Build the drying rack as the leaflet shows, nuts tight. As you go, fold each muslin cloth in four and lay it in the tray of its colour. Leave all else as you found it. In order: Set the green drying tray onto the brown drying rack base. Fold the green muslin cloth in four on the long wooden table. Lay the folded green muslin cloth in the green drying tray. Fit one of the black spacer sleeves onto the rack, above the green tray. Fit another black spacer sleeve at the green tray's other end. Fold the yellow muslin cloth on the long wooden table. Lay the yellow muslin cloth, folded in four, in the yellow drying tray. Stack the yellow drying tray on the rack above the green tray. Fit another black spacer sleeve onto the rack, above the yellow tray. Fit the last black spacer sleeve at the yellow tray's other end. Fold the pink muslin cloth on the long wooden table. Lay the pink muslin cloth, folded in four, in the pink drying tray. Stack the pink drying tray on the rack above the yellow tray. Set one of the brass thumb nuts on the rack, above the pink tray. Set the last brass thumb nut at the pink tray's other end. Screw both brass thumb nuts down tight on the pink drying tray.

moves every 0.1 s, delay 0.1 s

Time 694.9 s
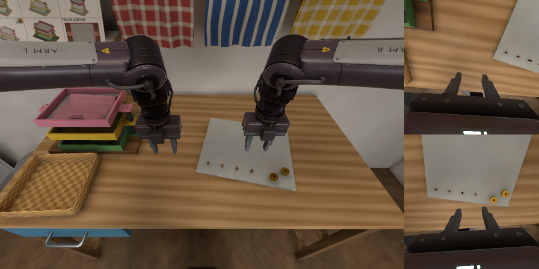C547 R542610336500600499600500500047e596520288 L472609333500600500600500501047e411522293 E500547

B499438500
B499441500
B500444500
B500447499
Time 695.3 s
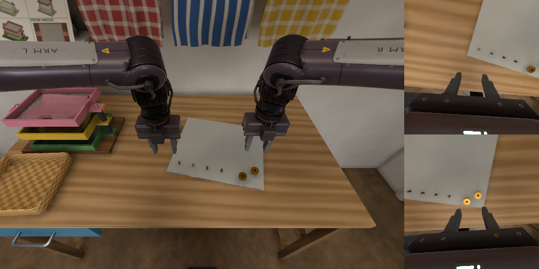C547 R542610336499600500600501500047e593520288 L472609333500600500600500501047e408522293 E500547

B500450500
B499455500
B499459500
B499464499
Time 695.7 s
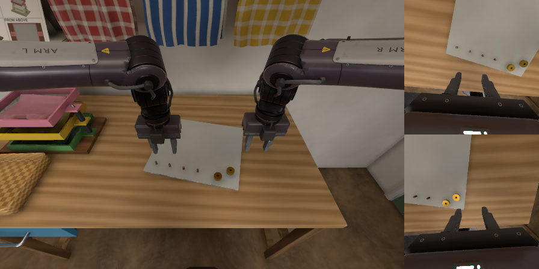C547 R542610336499600499600501500047e593520288 L472609333500600500600500501047e408522293 E500547

B500469500
B500474500
L498500499500500500500 B500479500
B500485500
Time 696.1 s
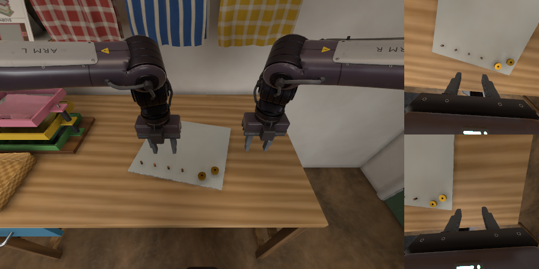C547 R542610336500600500600500500047e594520288 L471609333500600500600500501047e409522293 E500547

B500490500
hold
hold
hold
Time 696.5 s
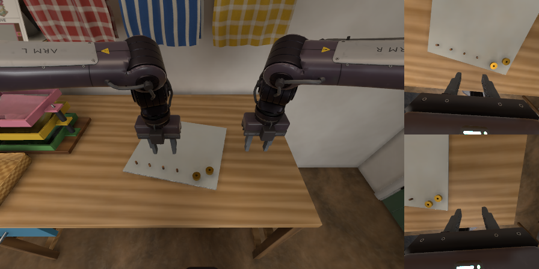C547 R542610336499600500600501500047e595520288 L471609333499600500600501501047e411522293 E500547

L503503499500499500500
L508508498e511499505
L513512497500498500500e514496505
L516515497500497500497e516497506
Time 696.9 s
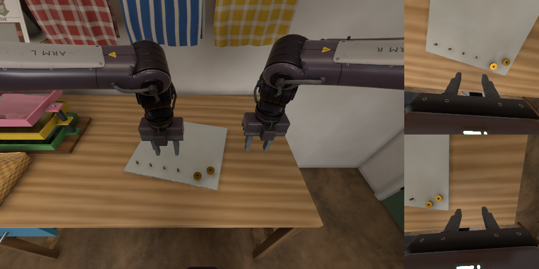C547 R542610336500600500600500500047e596520288 L474612332499600500600501502047e413522294 E500547

L517518497500496500500e517503509
L518519497500496499500
L519520497500496499500
L519520497501496500500
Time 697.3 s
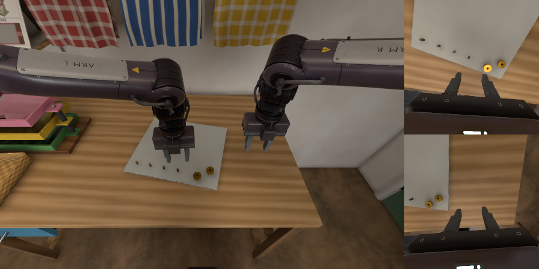C547 R542610336500600500600500500047e596520288 L481619332500600500600500507047e420523298 E500547

L519519497501496500500
L519519496500497499500
L518518497500497499500
L516516497500497500500
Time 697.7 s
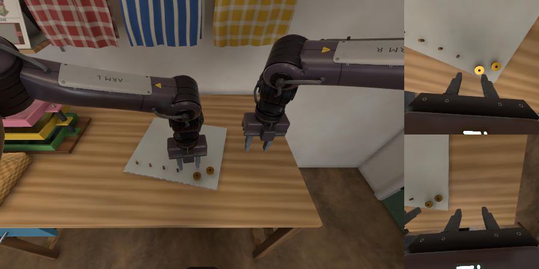C547 R542610336500600500600500500047e596520288 L490629331500600500599500513044e427529302 E500547

L512513498500497500500
L508509498
L504504498501499499500
hold
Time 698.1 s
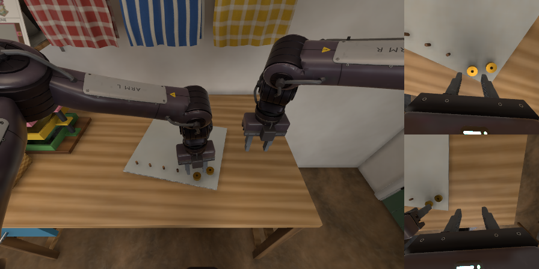C547 R542610336500600500600500500047e596520288 L495634330500600500599500517044e432533304 E500547

L499499499500500500500
hold
hold
hold
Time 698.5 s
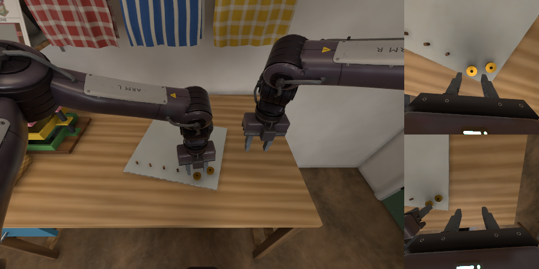C547 R542610336500600500600500500047e596520288 L496634330500600500599500517044e433534305 E500547

hold
hold
L498500499
hold
L499499499
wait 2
L500503499500500500497
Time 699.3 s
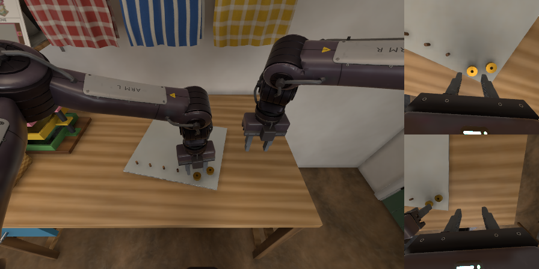C547 R542610336500600500600500500047e596520288 L495634330500600500599500517044e432533305 E500547

L500506499
L499509499
L499511500
L500513499
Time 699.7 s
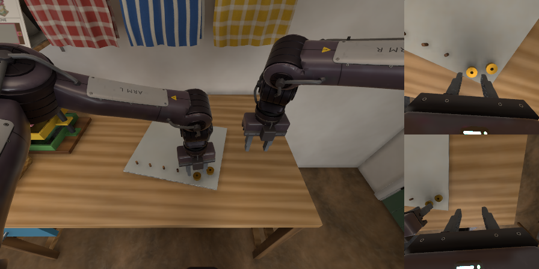C547 R542610336500600500600500500047e596520288 L495637330500600500599500517041e433535305 E500547

L500513499500500500497
L500510499
L500507499
L499503499
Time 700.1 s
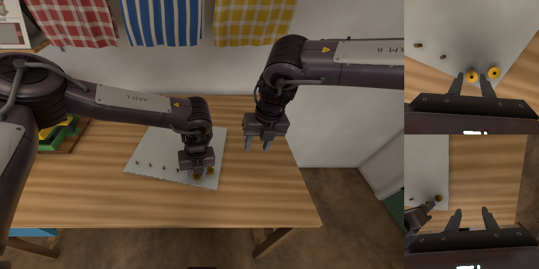C547 R542610336500600500600500500047e596520288 L496642330500600500599500517038e434538306 E500547

hold
hold
hold
L499499499501500500462
hold
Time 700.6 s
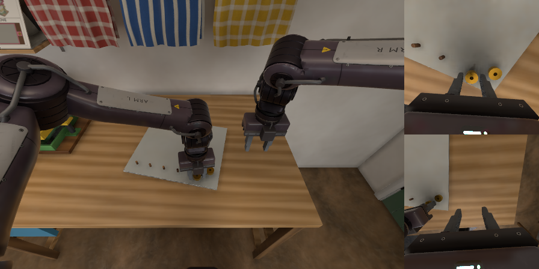C547 R542610336500600500600500500047e596520288 L496643330500600500599500517038e434539306 E500547

hold
hold
hold
hold
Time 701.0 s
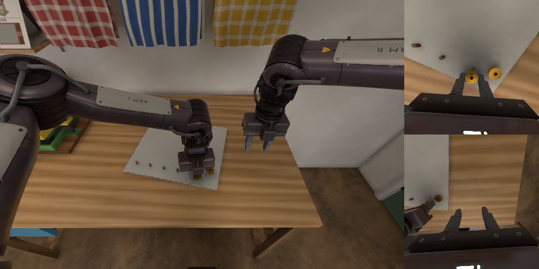C547 R542610336500600500600500500047e596520288 L495643330500600500599500517029e434539306 E500547

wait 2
R499500499 L499493499e501495499
R498501499 L499486499e500490498
R498503498 L498478499
R497504498 L497474499499499500500
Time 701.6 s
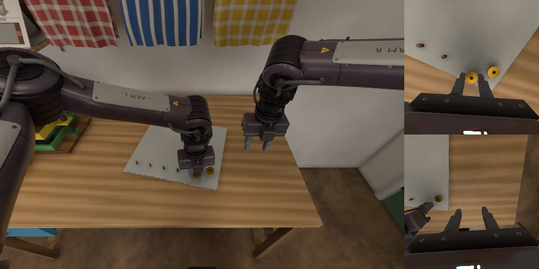C547 R542610336500600499600500500047e596520288 L495640330500600501599500517029e434536305 E500547

R496504499 L496474500499496500500
R494504500 L493477502500492500500
R493505499500501500500 L491481504500487500500
R491505499 L490484505500485500500
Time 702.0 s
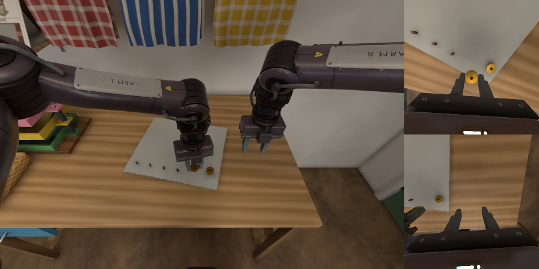C547 R540613336500600499600500500047e595521290 L493629331500600500597500526029e431531304 E500547

R491505499500501500500 L490486505500484500500
R491505499 L489486505500484500500
R491505499501501500500 L489486505500484500500e493496497
R491505498501501500500 L490486505500484500500e495492496
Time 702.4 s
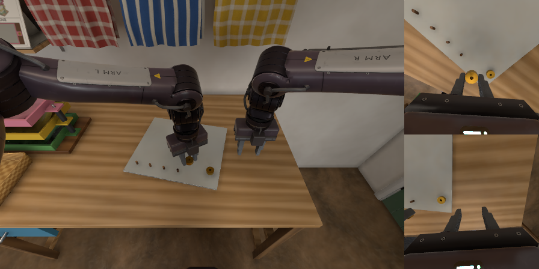C547 R537615336500600499600500499047e593522292 L489623334500600500589500546029e427530302 E500547

R492505498500501500500 L490486505500484500500e496490495
R492505499500501500500 L490486505500484500500e497489495
R492506499 L489486505500484500500e498488495
R492506499500501500500 L489485505500484500500e497490495
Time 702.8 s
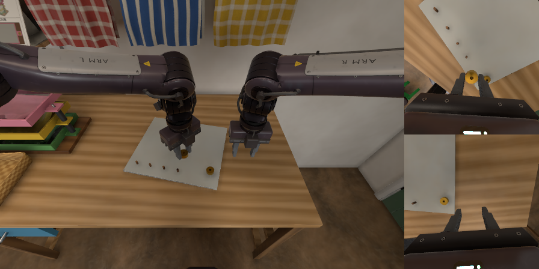C547 R533618336500600500600500497047e590523294 L485617337500600500573500569029e424525300 E500547

R492505499 L490486505500484500500e496495496
R492505499501501500497 L490486505500483500500e498493496
R492505499501502500500 L490486505500484500500e500489495
R492505498 L490486505500484500500e501488494
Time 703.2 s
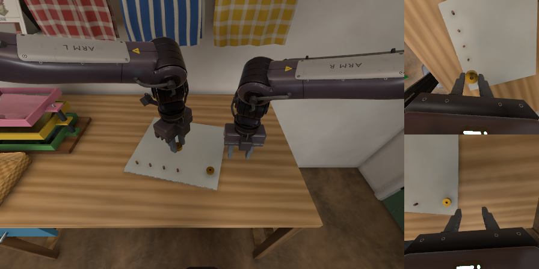C547 R530621336500600500600500495047e588525296 L480611339500600500553500585029e422521297 E500547

R491505499500501500500 L490486505500484500500e500491495
R491505499 L490486505500484500500
R491505499500501500500 L490488506500484500500
R490506499 L491490506500484500500e501497499
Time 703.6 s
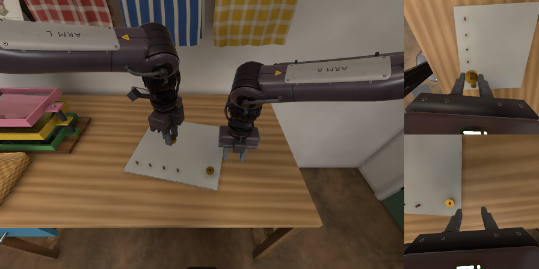C547 R526623336500600500600500494044e585526298 L476606342501600500534500594029e421517295 E500547

R490506499 L492490506500484501500e502495498
R490505499 L492490505500484501500e503493497
R490505499500501500500 L492490505500484500500e504492496
R490505499 L492489506501484500500e503495498
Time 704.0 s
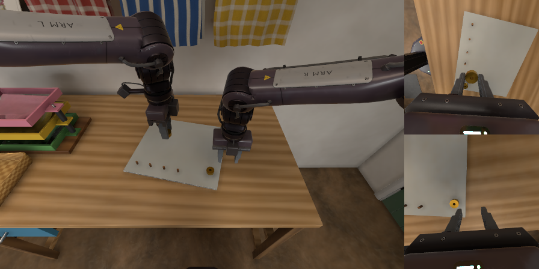C547 R521626336500600500600500493044e581528300 L472601345500600500506500600029e420515293 E500547

R490505499 L491490506500484500500e501499500
R490505499 L492490506500484500500e501501501
R490506499500501500500 L492491506500484500500e504497499
R490506499 L492490505500484500500e506493497
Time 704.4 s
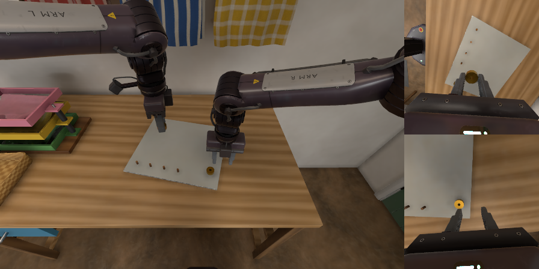C547 R517628336500600500600500492044e577529302 L469597348500600500482500598029e420513292 E500547

R491505499501501500500 L492489505500484500500e505495499
R490505498 L492490505500484500500e504499501
R490505499 L492491506500484500500e505497500
R490506499500501500500 L492491506500484501500e507495499
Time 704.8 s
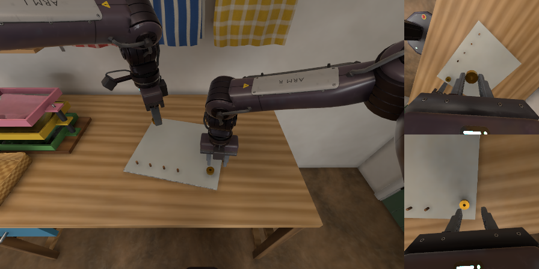C547 R512631336500600500600500491044e573531303 L465593351501600500458501591029e421510291 E500547

R491505499 L493490505500485500500e506496500
R493504499 L493491504500486500500
R494503499 L495493503501489500500
R496502499 L497495501500493500500
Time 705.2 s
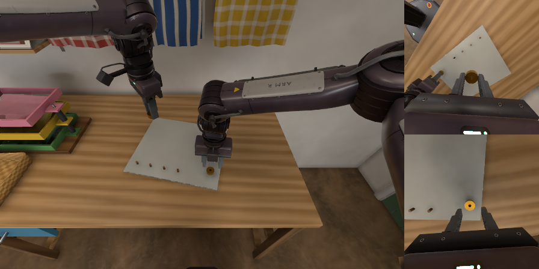C547 R509634336500600500599500490044e569533305 L461589354500600500439500579029e422509290 E500547

R498501499 L499497500500496500500
hold
hold
hold
hold
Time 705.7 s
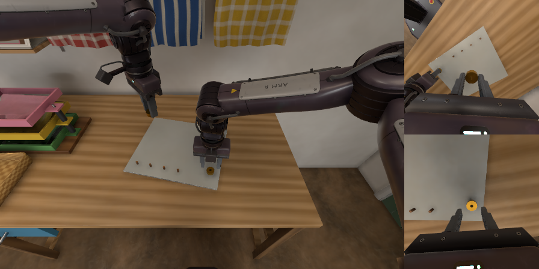C547 R508634336500600500599500490044e568534305 L461589355500600500435500576029e422509290 E500547

hold
R502499499 L501499498
hold
hold
hold
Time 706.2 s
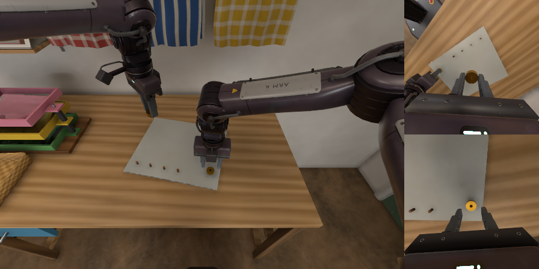C547 R508634336500600500599500490044e569534305 L461589354500600500435500576029e422509290 E500547

R500503499500500500497
R500506499
R500510499
R500512499
R500513498
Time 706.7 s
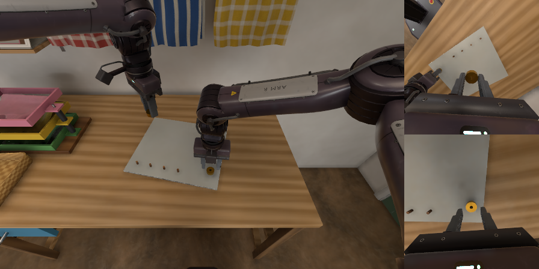C547 R508637336500600500599500490041e568535305 L461589354500600500435500576029e422509290 E500547

R500512499
R500509499
R501507499
R501503499500500500497
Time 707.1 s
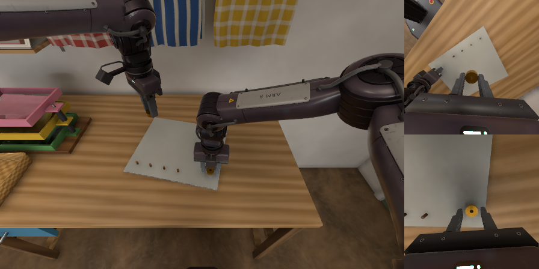C547 R508642336500600500599500490041e567539306 L461589354500600500435500576029e422509290 E500547

hold
R500499499
hold
hold
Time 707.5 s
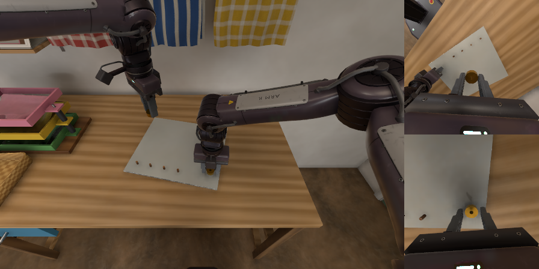C547 R508643336500600500599500490037e567539306 L461589354500600500435500576029e422509290 E500547

hold
R501499499500500500463
hold
hold
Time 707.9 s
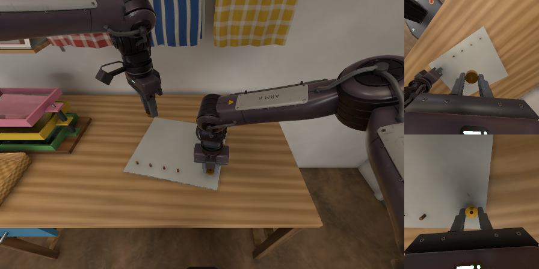C547 R508643336500600500599500490027e567539306 L461589354500600500435500576029e422509290 E500547

hold
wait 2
R500493499
R500485499
R501477499
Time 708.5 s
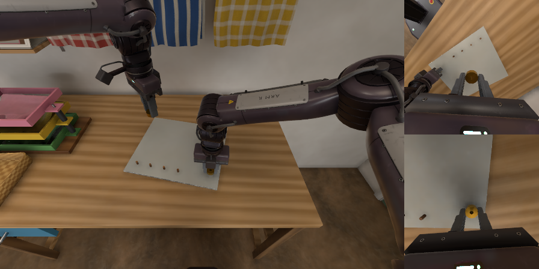C547 R508643336500600500599500490027e567539306 L461589354500600500435500576029e422509290 E500547

R502472499500501500500
R506469502500505500500
R512469504500509500500e509485494
R517470507500512500500e511485493
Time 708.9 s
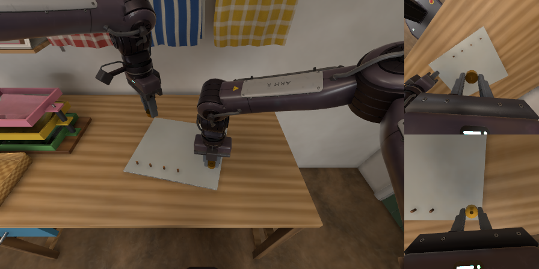C547 R509633336500600500599500488027e570533304 L461589354501600500435500576029e422509290 E500547

R519471509500513500500e512487493
R521471510500514500500e511486492
R521471510500515500500e507481490
R520471510500515500500e506483491
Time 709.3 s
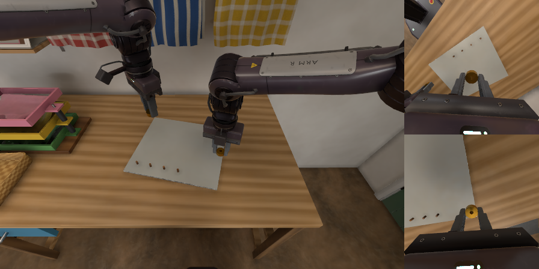C547 R516620340500600500595500470027e576526301 L461588354500600500435500576029e422509290 E500547

R520471510500514500500e504483491
R519472511500514500500e501482491
R519472513500514500500e499485492
R519472513500514500500e496484492
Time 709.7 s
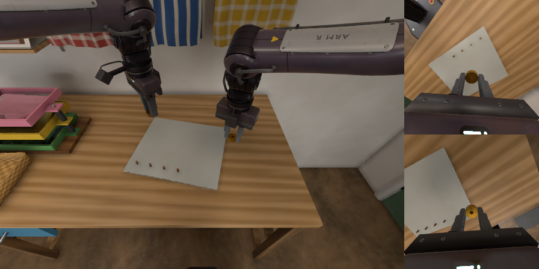C547 R525606346500600500585500447027e579517296 L461589354500600500435500576029e422509290 E500547

R519473513500514499500e494485492
R518474512500513499500e494490495
R516477510500511500500e493491496
R512482508500509500500e491490496
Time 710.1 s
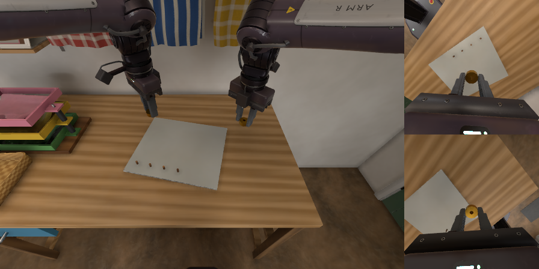C547 R534594352500600500572500431027e578511292 L461588354500600500435500576029e422509290 E500547

R508487506501506500500e491493498
R504492503501503500500
hold
hold
